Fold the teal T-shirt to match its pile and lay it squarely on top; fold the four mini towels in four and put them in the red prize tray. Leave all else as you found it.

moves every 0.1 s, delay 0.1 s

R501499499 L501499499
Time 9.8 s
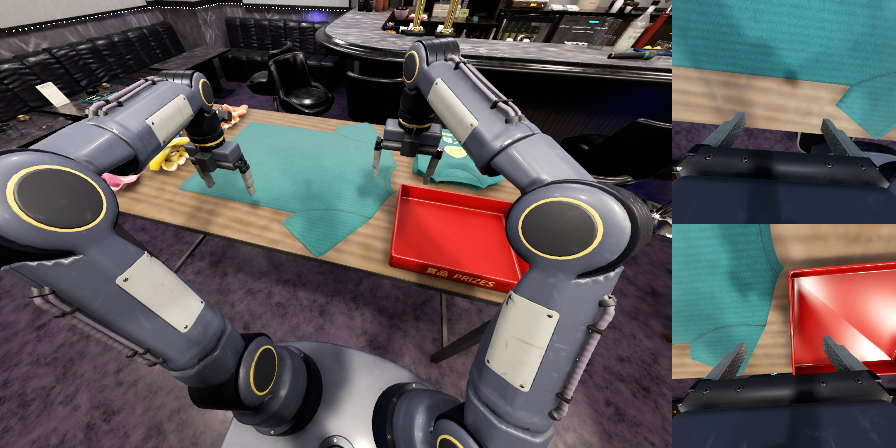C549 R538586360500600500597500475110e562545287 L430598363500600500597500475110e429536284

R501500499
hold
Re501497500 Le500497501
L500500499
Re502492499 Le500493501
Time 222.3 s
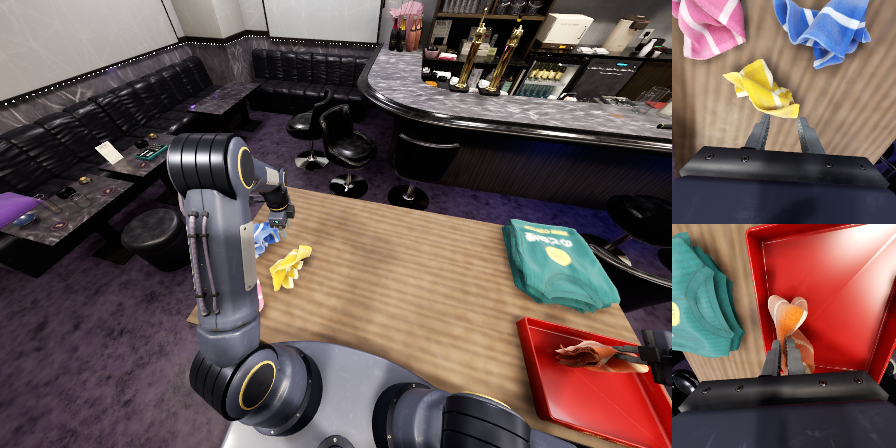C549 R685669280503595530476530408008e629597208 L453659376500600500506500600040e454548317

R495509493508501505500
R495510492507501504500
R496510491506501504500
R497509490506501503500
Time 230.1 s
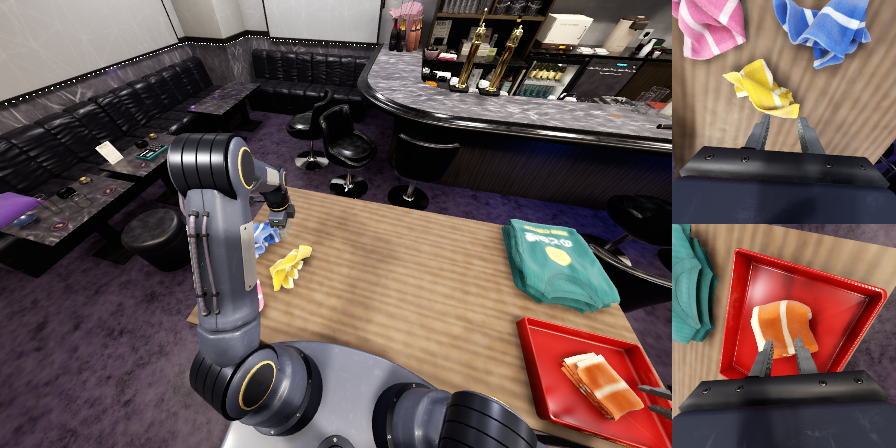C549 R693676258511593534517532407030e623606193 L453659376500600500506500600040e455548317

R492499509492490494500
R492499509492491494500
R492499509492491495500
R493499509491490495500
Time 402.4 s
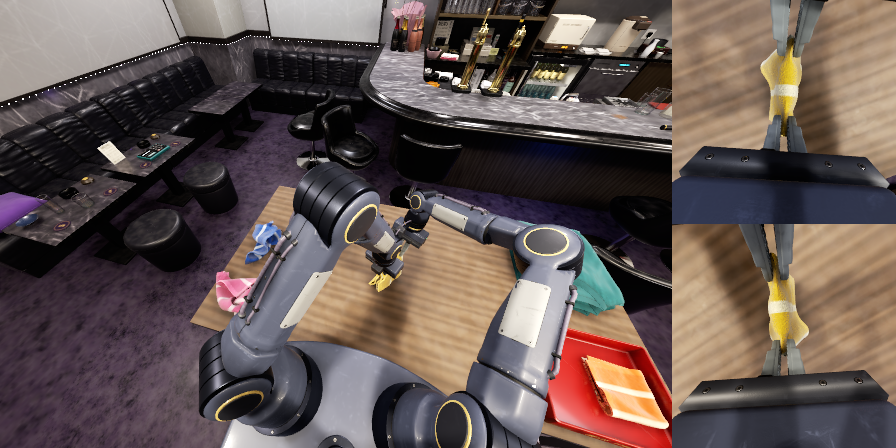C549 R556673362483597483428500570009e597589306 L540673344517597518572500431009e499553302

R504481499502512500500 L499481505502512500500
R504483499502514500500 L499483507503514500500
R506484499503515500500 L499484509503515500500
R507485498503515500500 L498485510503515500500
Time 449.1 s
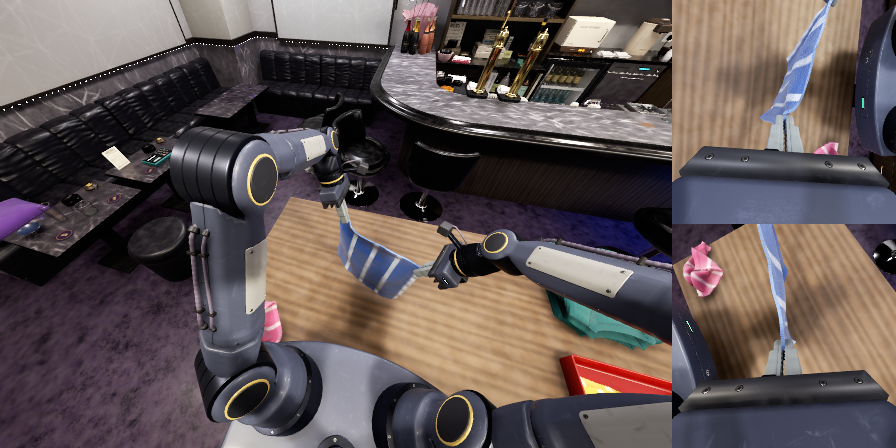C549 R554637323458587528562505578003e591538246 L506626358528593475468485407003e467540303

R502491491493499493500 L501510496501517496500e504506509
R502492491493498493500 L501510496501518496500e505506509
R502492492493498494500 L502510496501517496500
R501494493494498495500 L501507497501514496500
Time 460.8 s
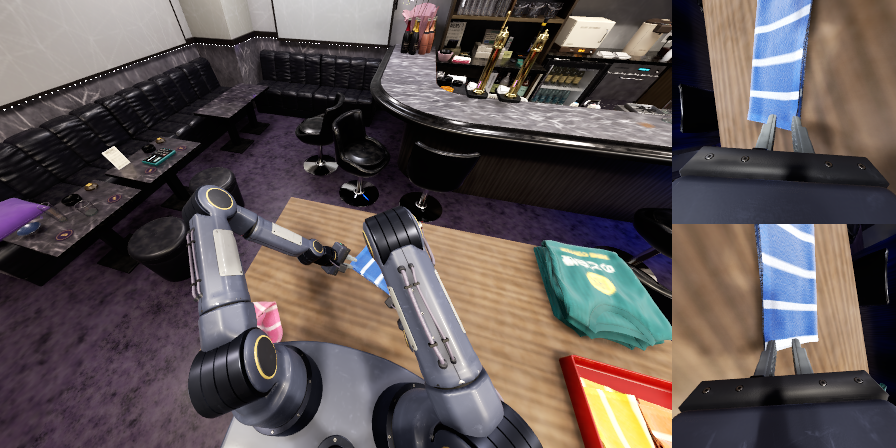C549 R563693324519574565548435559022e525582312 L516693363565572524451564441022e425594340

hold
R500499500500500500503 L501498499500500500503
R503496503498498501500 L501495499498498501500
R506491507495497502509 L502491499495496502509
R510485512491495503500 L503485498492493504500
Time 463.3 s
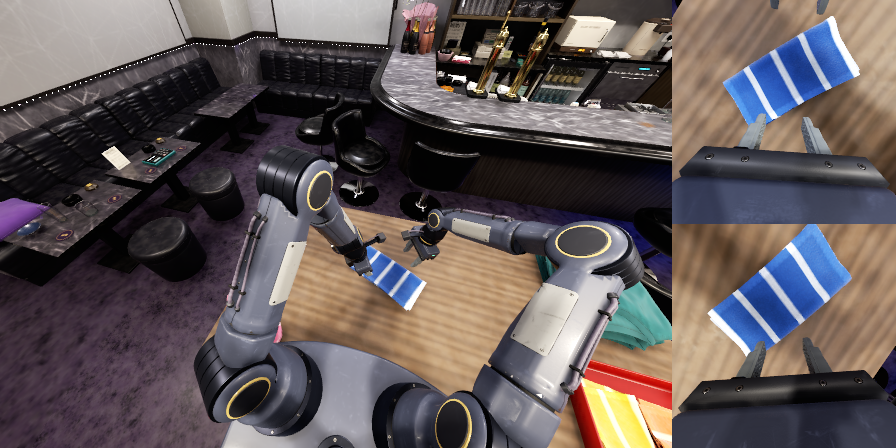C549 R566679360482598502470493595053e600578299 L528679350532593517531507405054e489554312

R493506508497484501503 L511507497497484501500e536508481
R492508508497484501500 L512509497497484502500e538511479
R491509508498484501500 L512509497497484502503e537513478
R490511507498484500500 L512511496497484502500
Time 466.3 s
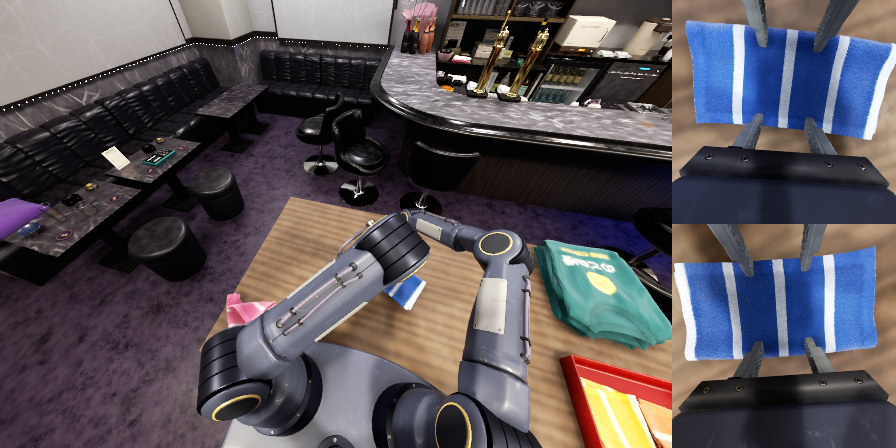C549 R556700367484597482424500565059e589603314 L539700347516597518576500435060e521574299

R499502498 L500502500
R499503498 L499502500
R498503498 L499502500
R498503499 L499502500
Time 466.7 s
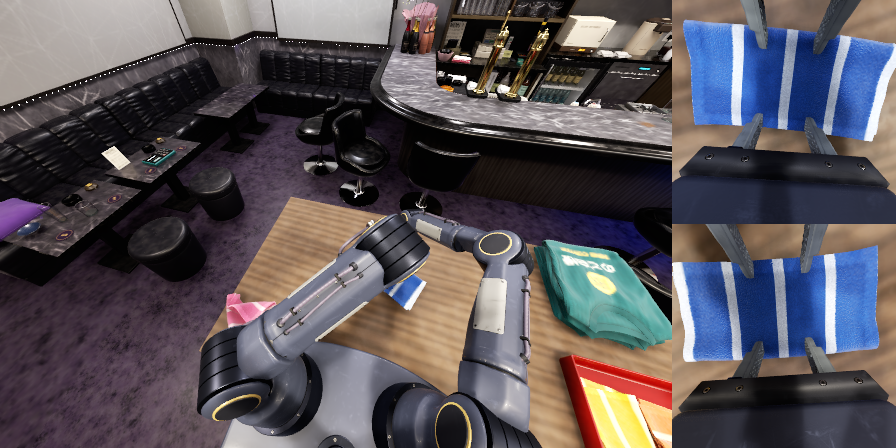C549 R556701367484597482424500565059e589604314 L539701347516597518576500435060e521575300

R498503498 L500502500
R499503498 L500502500
R499504498 L499502500
R499504499 L499503500
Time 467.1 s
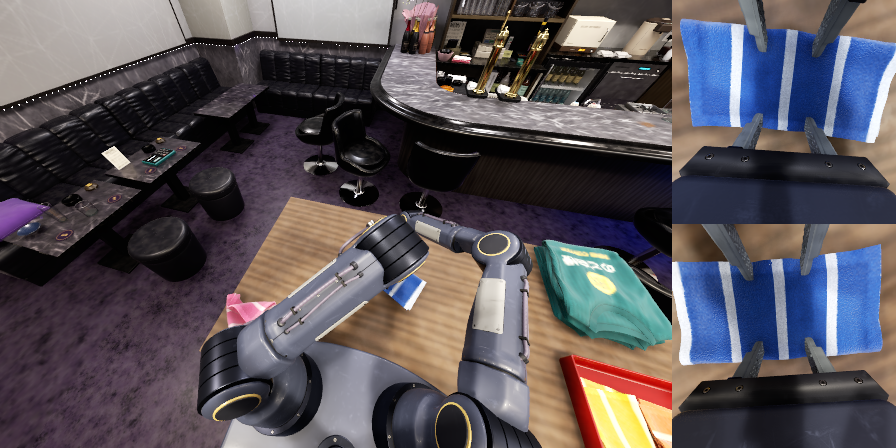C549 R555702367484597482424500565059e589605315 L539702347516597518576500435060e521576300

L499503500
hold
R499502498500500500492 L499501500500500500490
L500502500500500500490
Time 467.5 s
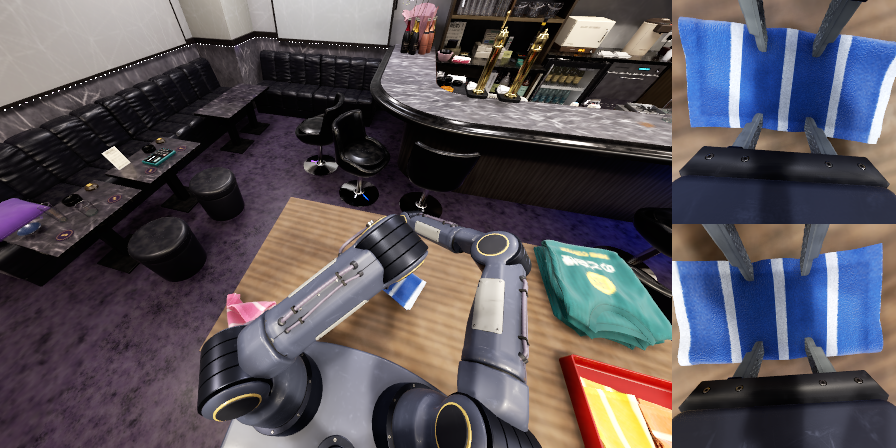C549 R555703367484597482424500565059e589605315 L539703348516597518576500435060e521577301

R499503498 L500502500500500500490
hold
R499502499
L499501499500500499503
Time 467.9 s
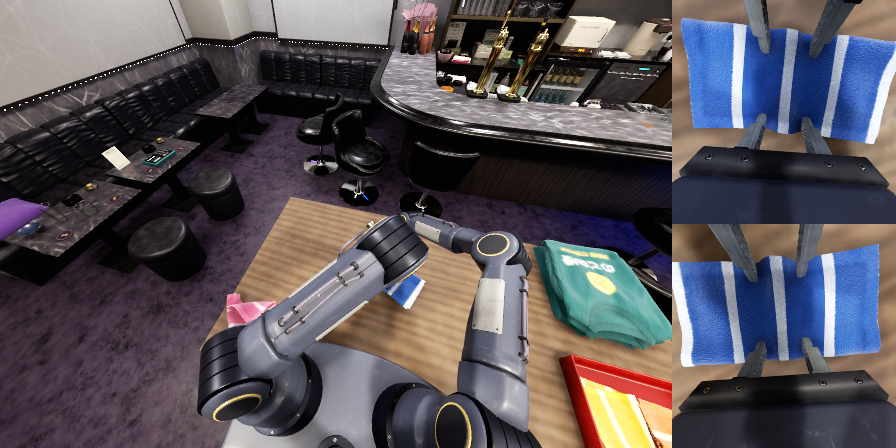C549 R555703367484597482424500565051e589605315 L539703348516597518576500435050e521577301

R499503499499500500493 L499502499500500499494
L499502500500500500500
L499502499
R499502498
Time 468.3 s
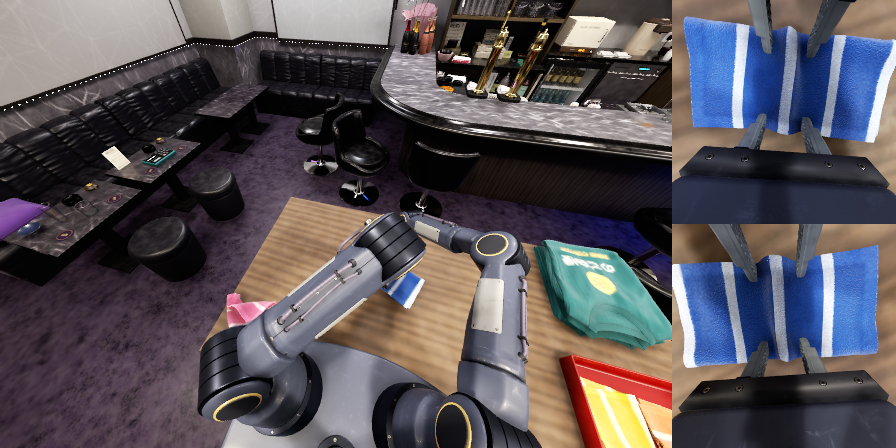C549 R555703367484597481424500565044e589605315 L540703348516597518576499435049e521576302

R499502498500500500493 L499502499500500500493
hold
R500502499500500500493 L499502499500500500493
hold
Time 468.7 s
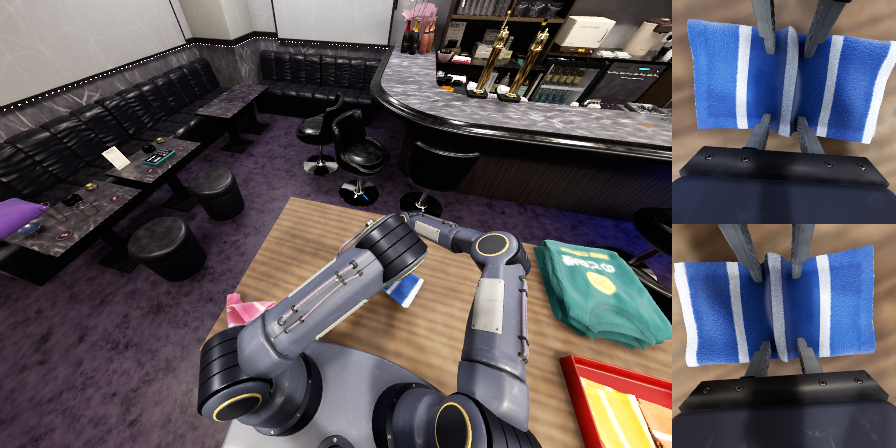C549 R555703367484597482424500565038e589605315 L539703348516597518576500435038e521577302

R499502499500500500493 L499502499500500500493
hold
R499503498500500500493 L499502499500500500493
hold
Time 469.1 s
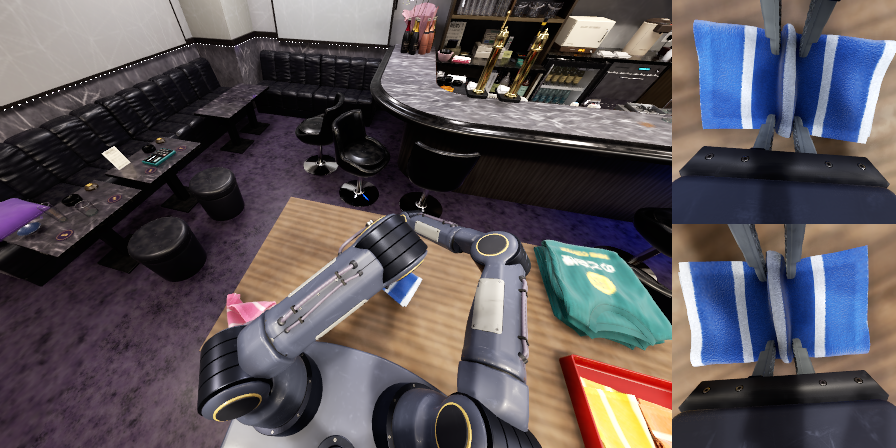C549 R555703367484597482424500565025e589605315 L539703348516597518576500435025e521577302

R500502498500500500492 L499502499500500500492
hold
R499503499500500499494 L499503499500500500494
R499503499500500499494 L499502499500500500494
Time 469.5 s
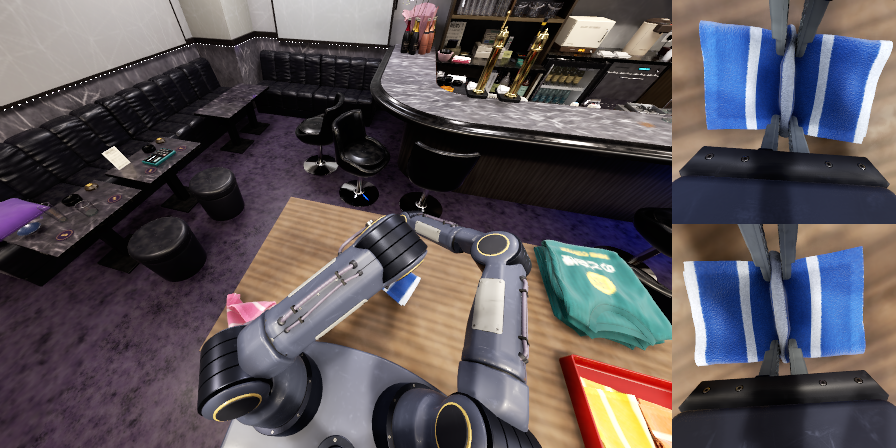C549 R555703367484597482424500565013e589605315 L539703348516597518576500435012e521577302

R499503499500500500495 L499502498499500500495
R499502499500500500495 L499503499499500500495
R499502499500500500495 L499503499500500500495
L499502498
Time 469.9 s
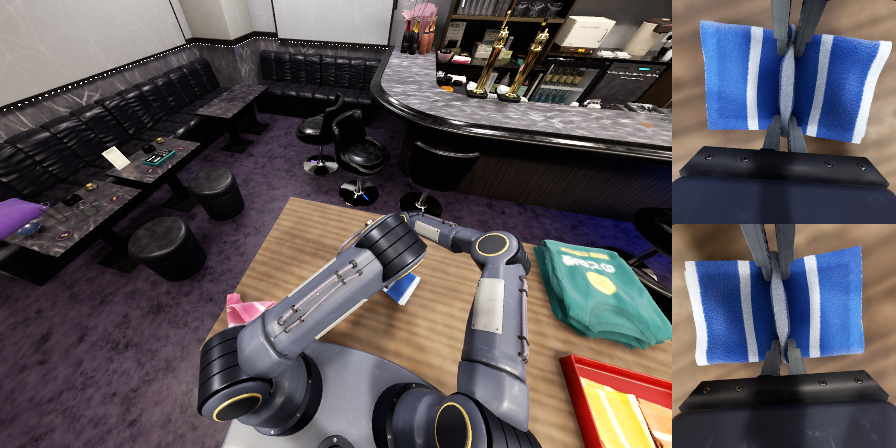C549 R555703367485597482424500565010e589605315 L539703348516597518576499435009e521577302

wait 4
L499503499
hold
hold
R499500499 L499499499
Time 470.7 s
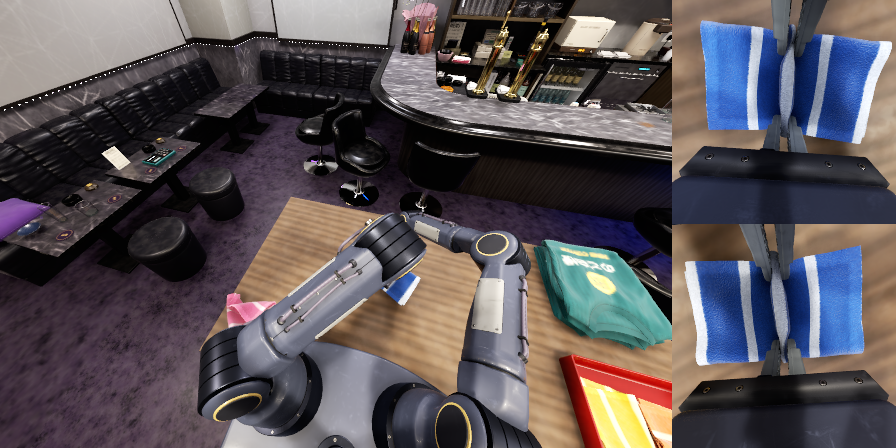C549 R555703367485597482424500565009e588605315 L540703348516597518576499435009e521576302

R499496498 L499496499
R499491498 L499491499
R499486499 L499486498500501500500
R499484499 L498483499
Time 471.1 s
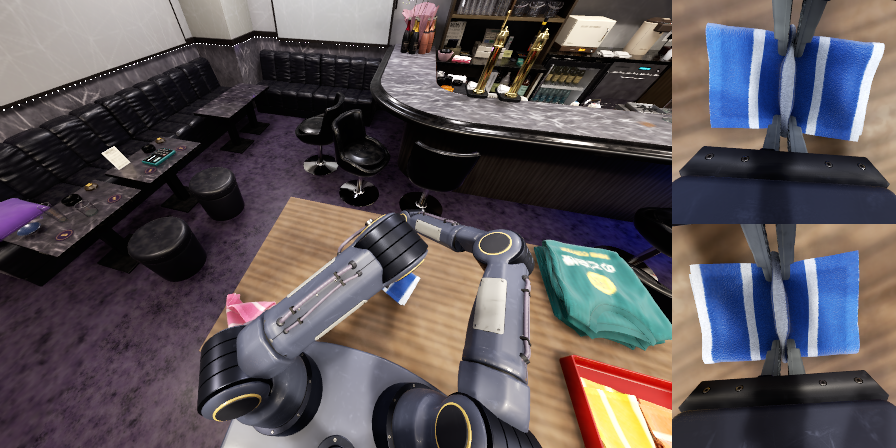C549 R555700366485597482424500565009e589603314 L539700348516597518576499435009e521575300

R499483499 L499482499
R499483499 L499483499500500501500
R500483500500500501500 L499484499
R500486499 L499487499
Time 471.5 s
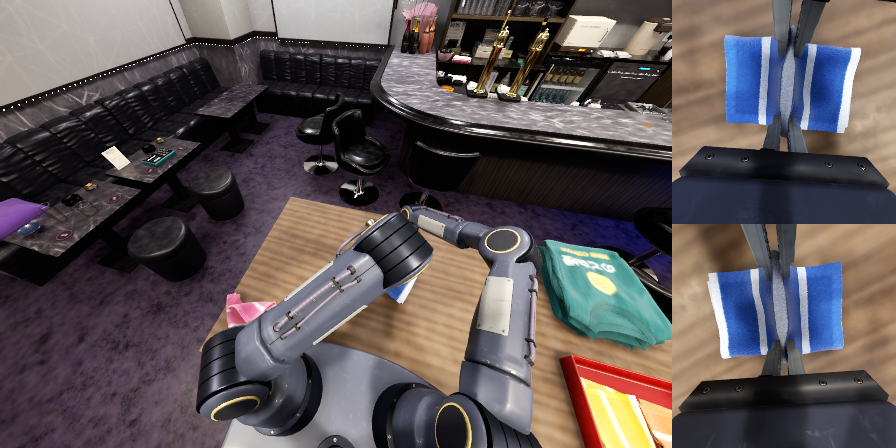C549 R555694366484597482424500565009e590599313 L539693348516597518576500435009e520571297

R500491499500500500500 L499491499
R499495499 L499494499
R499498499
hold
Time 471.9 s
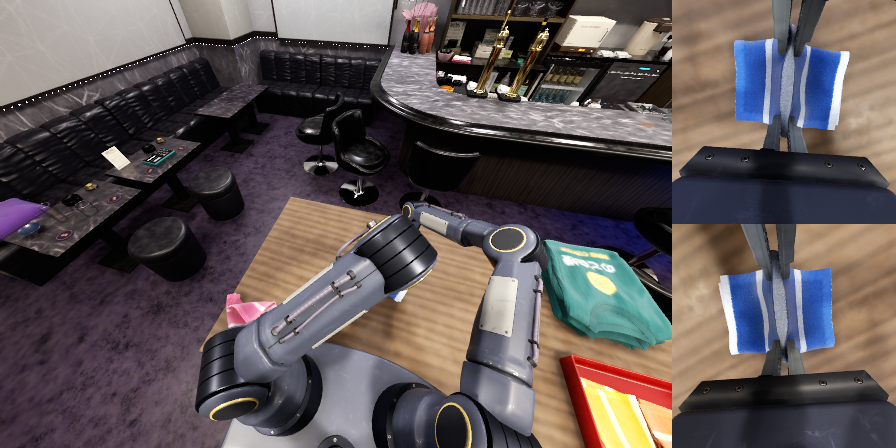C549 R555691366484597482424500565009e590596312 L539690348516597518576500435009e520568294

hold
R499493500 L499494500
R499486500 L499487500
R499477500 L499478499
R499472499 L499473498e498488483
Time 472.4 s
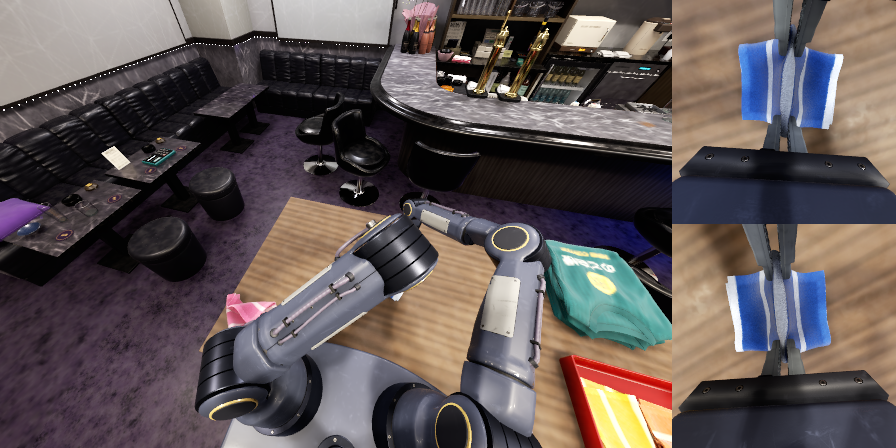C549 R555687366484597482424500565009e590595312 L539687348516597518576500434009e519567293

R499469500 L499470499e497487481
R499469500 L499470500501501500500e496488483
R499472500500503499500 L499472501501503500500
R500475499501507499500 L499475501502507500500
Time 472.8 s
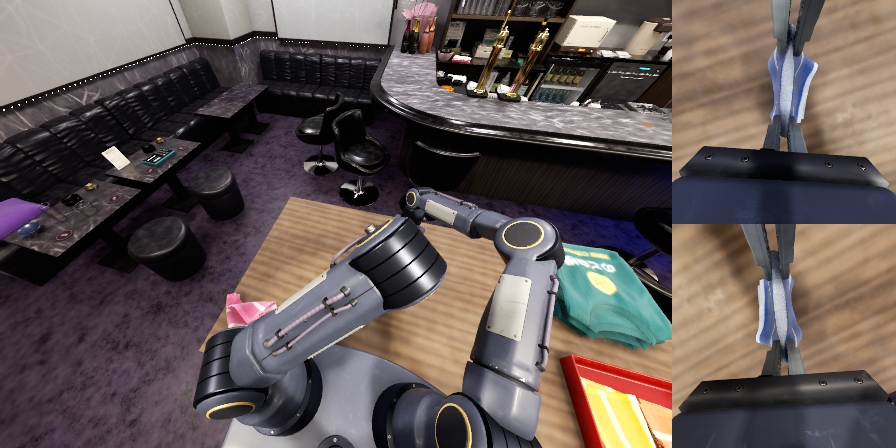C549 R555675367484597482425500566009e590588310 L539675348516597518575500434009e518561286

R502480499502510500500 L500480502502510500500
R504482499502513500500 L500483504503513500500
R505485497502515500500 L499485506503514500500
R506487497503515500500 L499486507503515500500
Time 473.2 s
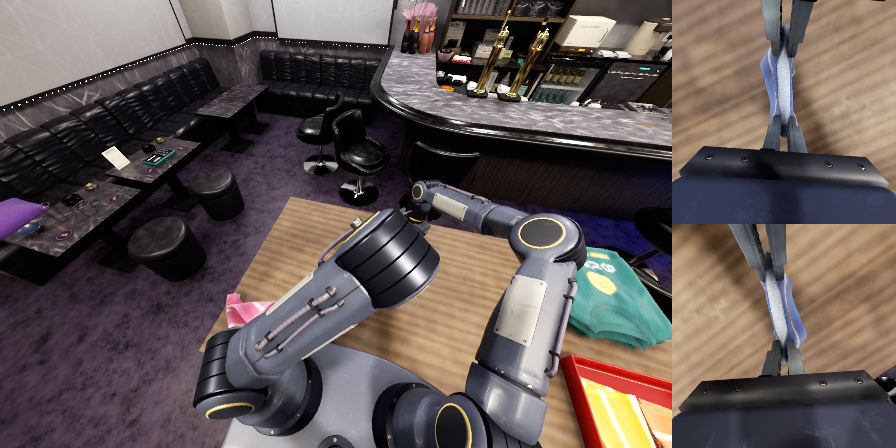C549 R557666366482598488437498578008e593580305 L539666350519596519563503422009e512555285

R508487496503515500500 L499487508503515500500
R508487496503515500500 L500488509503515500500
R509488496503515500500 L499488510503515500500
R508489495503515500500 L499489509503515500500e492496509
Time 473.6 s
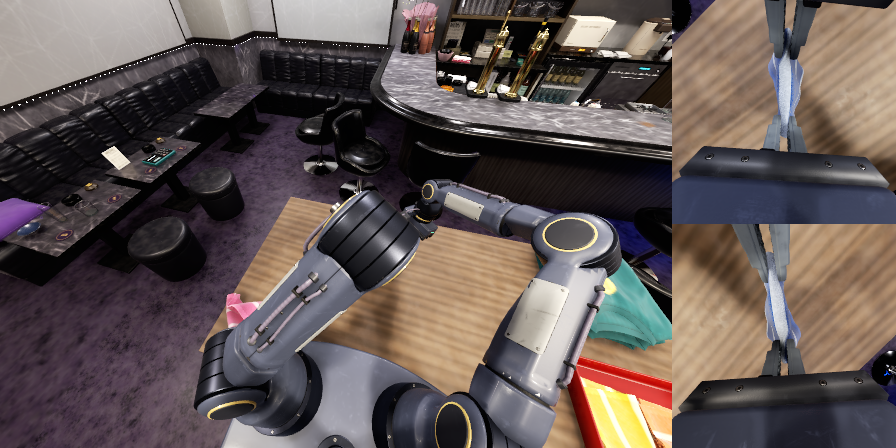C549 R560662365480598495453495588008e595575301 L539662353522596518547506412009e508552288

R507490496503515501500 L500490508503514500500e493497508
R506490496503515501500 L501490508503514500500
R506490497504514501500 L502490507504515501500
R504490497505514501500 L502489508506514501500
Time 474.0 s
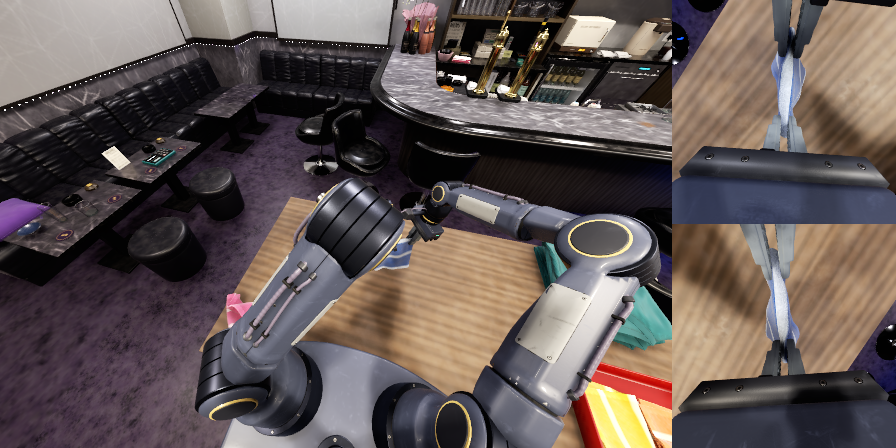C549 R563658364479598503471491595008e598569295 L540658357526595517529509405009e504551291

R503490496506514501500 L502490507506514501500
R503490496506514501500 L501491507506513501500
R503490497506514501500 L502491508506514502500
R503491497506514502500 L502491508506514502500
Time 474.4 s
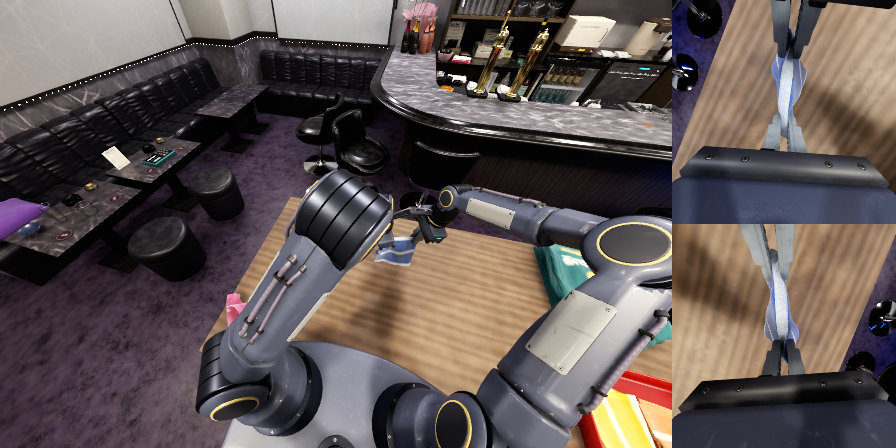C549 R565654363480597515490482598008e599563288 L541655360527594520510518402009e501549293

R503492496506514502500 L503492507506514501500
R503492495506513502500 L503492507506514501500
R502492495506513501500 L503492508506513501500
R502493496505513501500 L503493508506513501500
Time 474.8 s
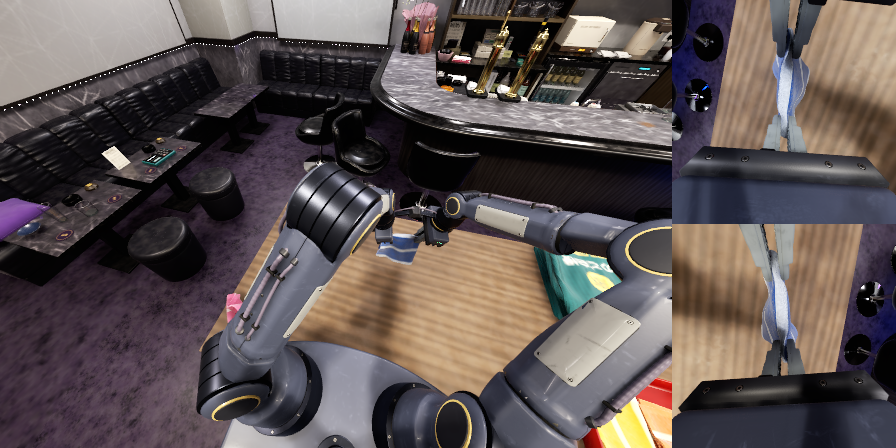C549 R567651361481594527509474596008e598557282 L543651364529593522490526404009e498548295

R501494497504512501500 L502495506505511501500
R501496497504509501500 L502496504504509501500
R500498497 L501497502
hold
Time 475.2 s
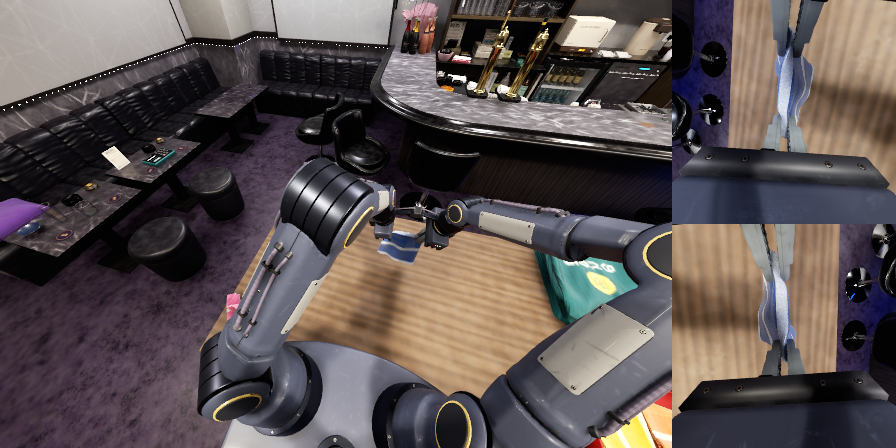C549 R568650360484592535523469592008e596552278 L544650366531592523477531408009e496548297

R499499500500501500500 L499499499
R499499500
hold
hold
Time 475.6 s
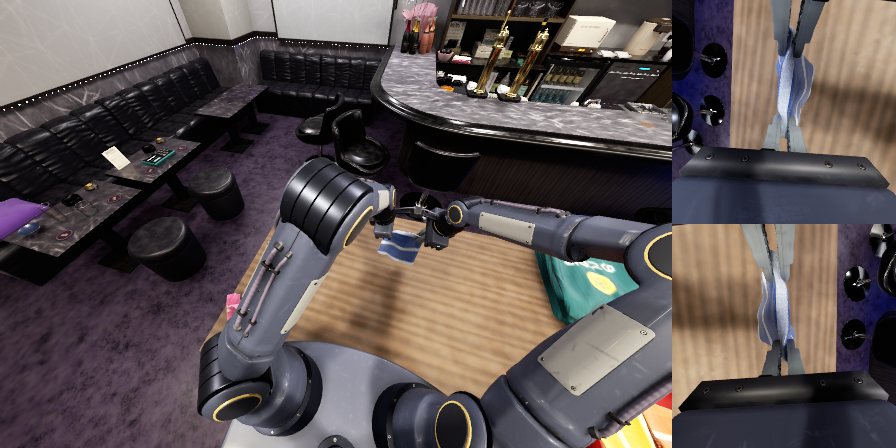C549 R567650360484592535523469592008e596552277 L544650366531592523477531408008e496548297

B500499500
R499499499 B499495500
B497490500
B494484500
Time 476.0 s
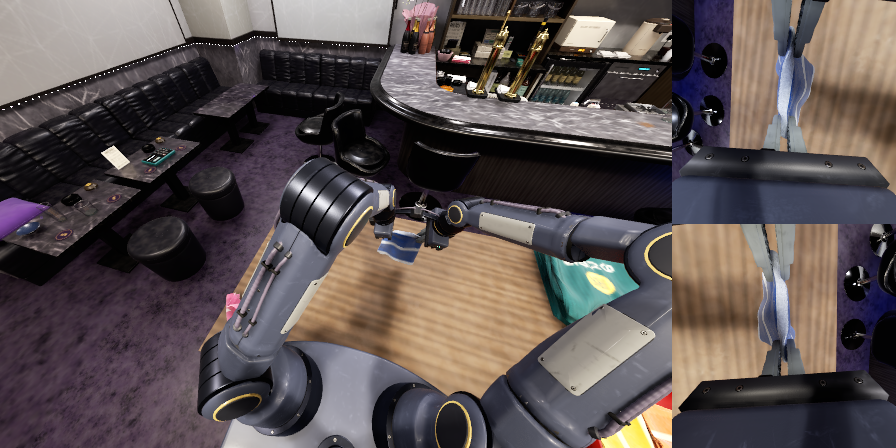C549 R568650360484592535523469592008e596552277 L544650366531592523477531408009e496548297

B492477500
B491471500
B490466500
B488461500
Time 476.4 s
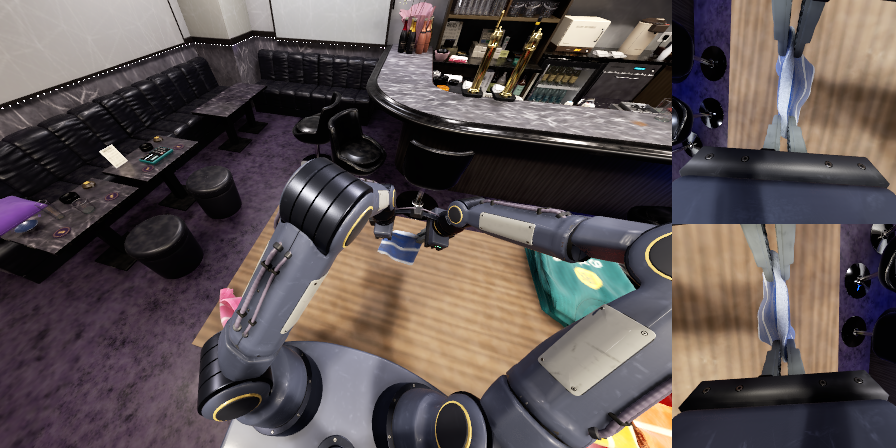C549 R568649360484592535523469592008e596552277 L544650366531592523477531408008e496548297

B486455500
B484451500
B482446499
B481443499
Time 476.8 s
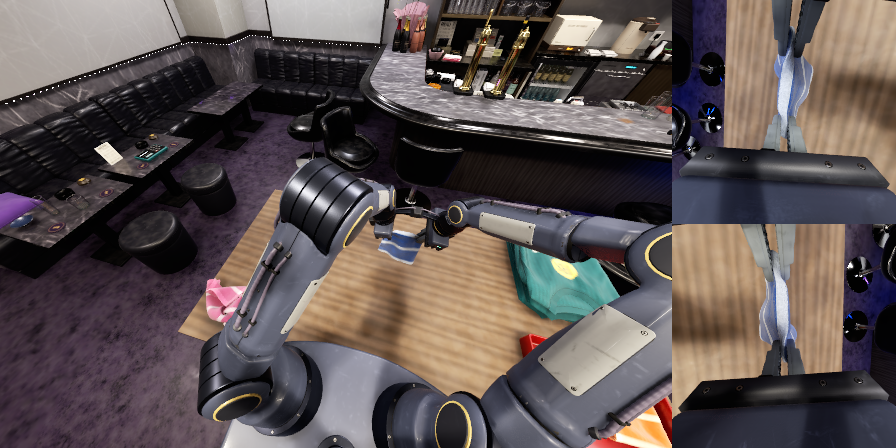C549 R568650360484592535523469592008e594552278 L544650366531592523477531408008e494548299

B481438500
B480435500
B479433500
B478431500
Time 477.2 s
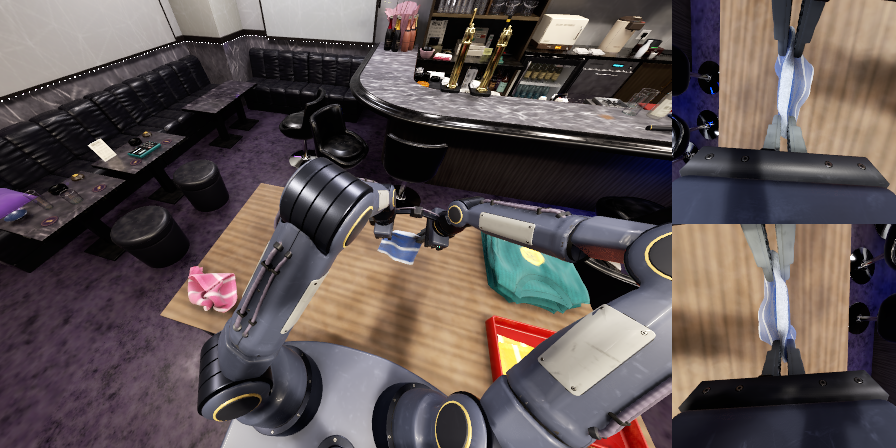C549 R567650360484592535523469592008e593552279 L544650366531592523477531408008e493548299

B477428500
B477427499
B476424499
B477426500
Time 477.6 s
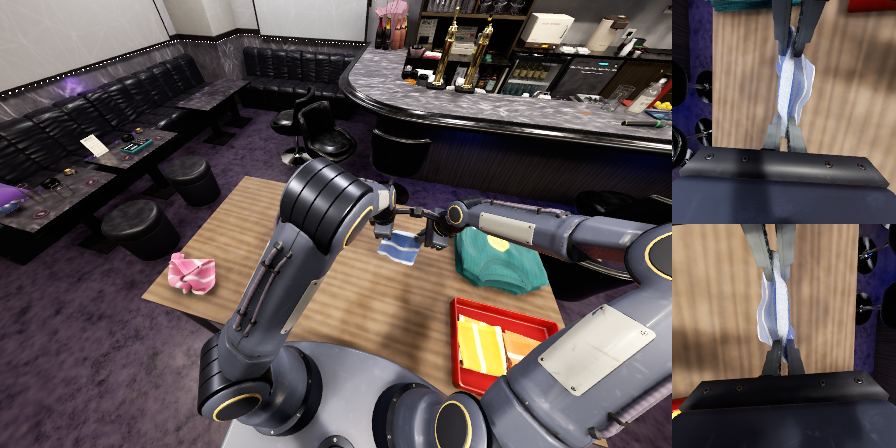C549 R567650360484592535523469592008e596552277 L544650366531592523477531408008e496548298

B476425500
B476426500
B476426500
B478429500
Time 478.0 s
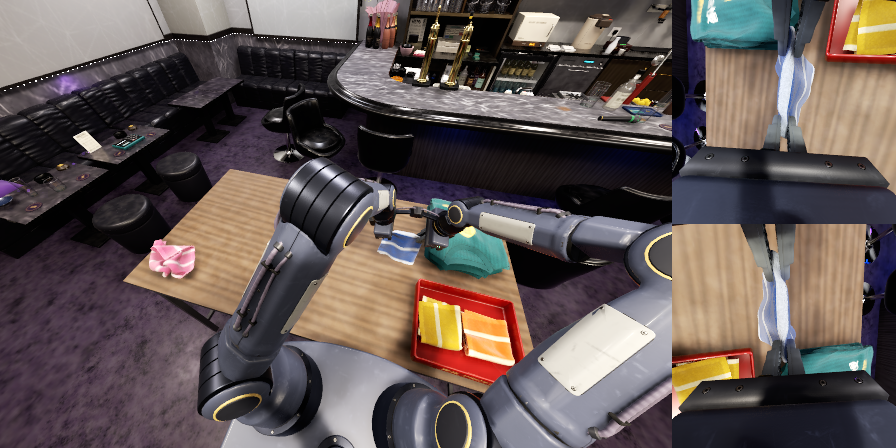C549 R567650360484592535523469592008e592552279 L544650366531592523477531408008e493548300

B478429499
B479433499
B479435500
B481439500
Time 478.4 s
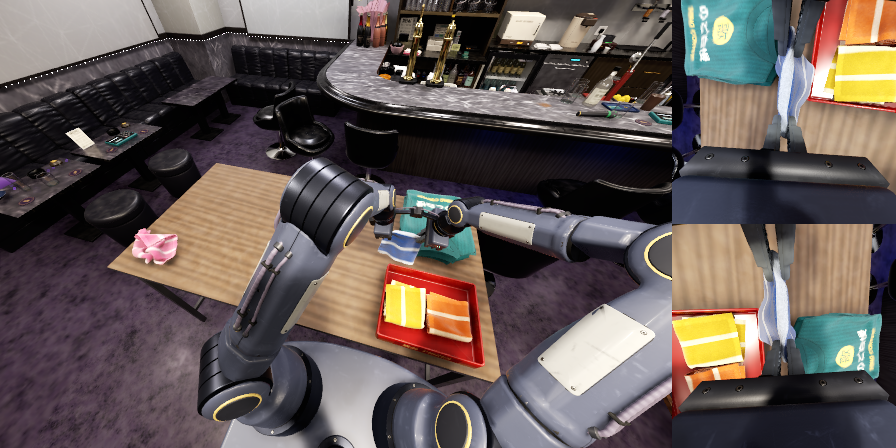C549 R567650360484592535523469592008e593552279 L544650366531592523477531408008e493548299

B481442500
B483447500
B484451500
B486454500
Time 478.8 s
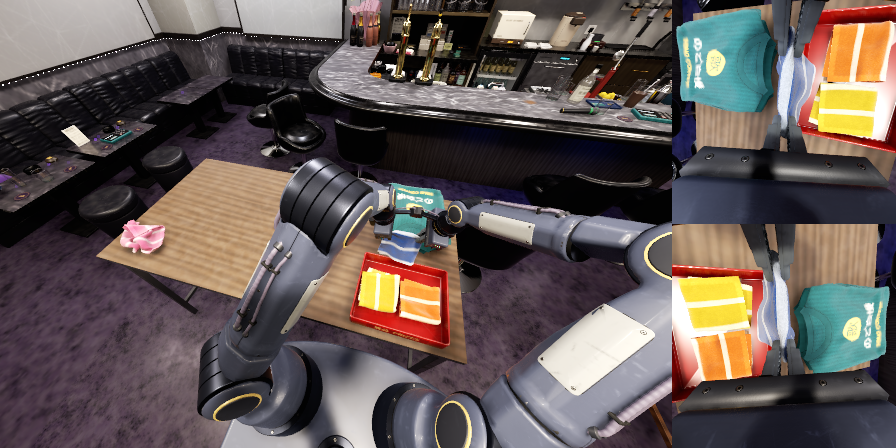C549 R567650360484592535523469592008e596552277 L544650366531592523477531408008e496548298

B488461499
B489466500
B491471500
B493478500
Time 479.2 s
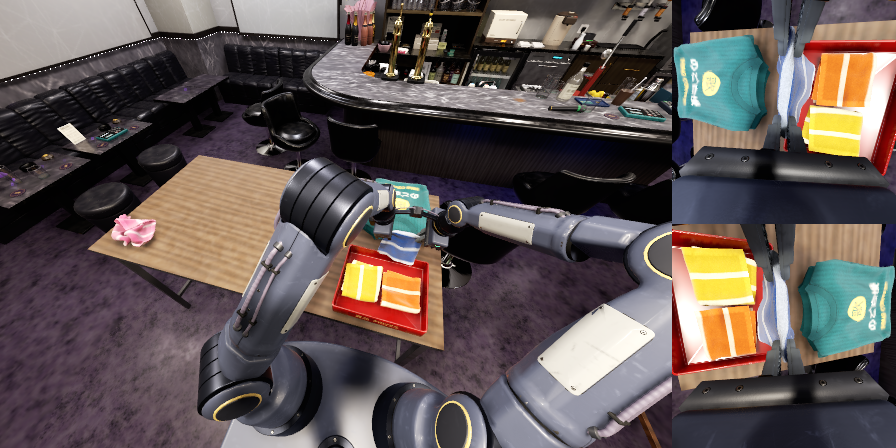C549 R567650360484592535523469592008e594552278 L544650366531592523477531408008e494548298

B495484499
B496489500
hold
hold
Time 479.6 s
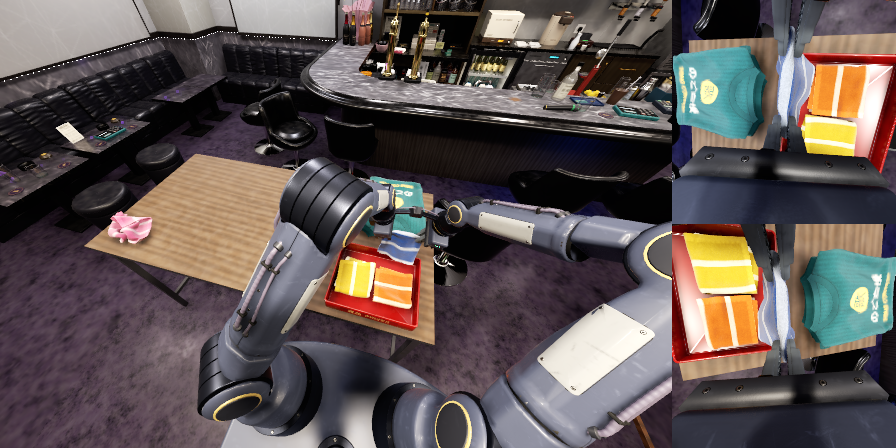C549 R567650360484592535523469592008e595552278 L544650366531592523477531408008e495548298

hold
hold
hold
hold
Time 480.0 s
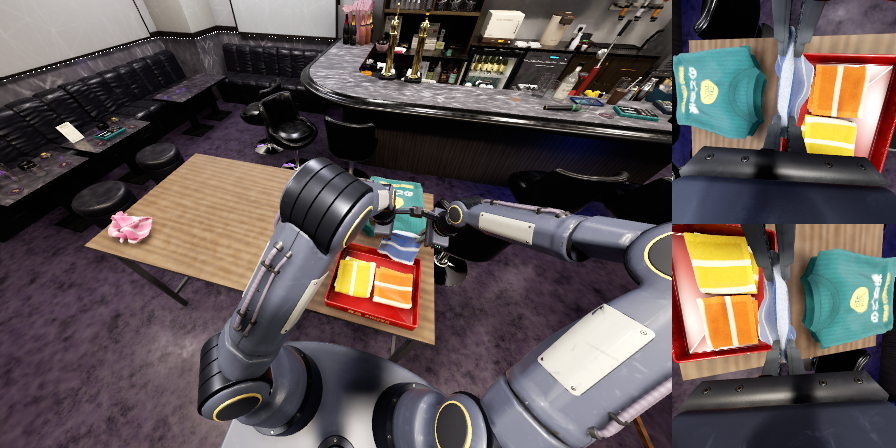C549 R568650360484592535523469592008e596552277 L544650366531592523477531408008e496548297

hold
hold
hold
hold
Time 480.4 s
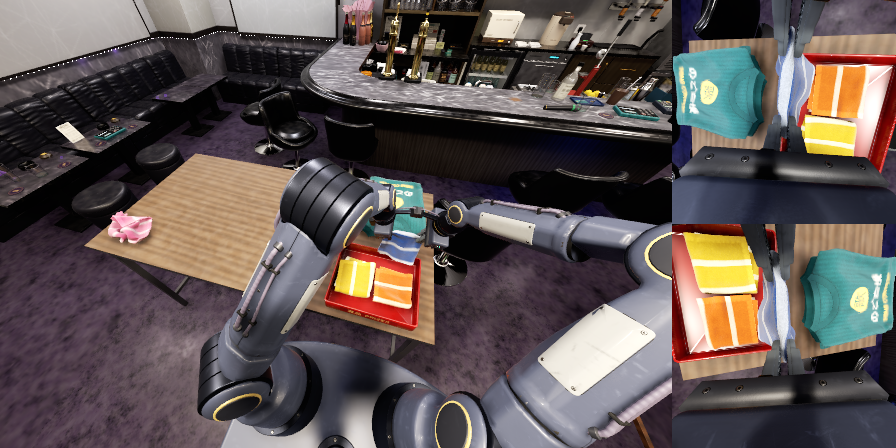C549 R567650360484592535523469592008e596552277 L544650366531592523477531408008e496548297

hold
R500502499501500500500 L499502499501500500500
R500506499503500499500 L500506499503500499500
R502511499505501499500 L502511499505501499500
